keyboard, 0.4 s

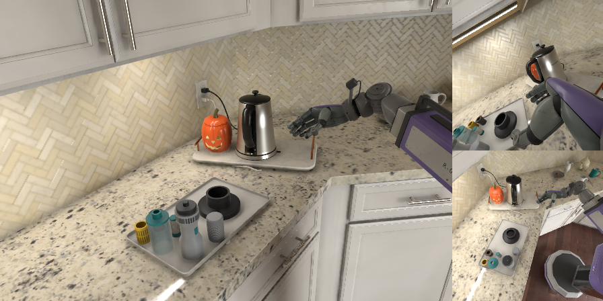R 189 401 906, -80 46 -39, -38 11 92, 68, tips 15 6 122, 21 89 123, 4 89 123, -12 90 120, -28 90 104. Camera 1535, -3 45 89, 100 6 0

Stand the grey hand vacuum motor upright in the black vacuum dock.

> a74 f20 s50 i5 q13 l2
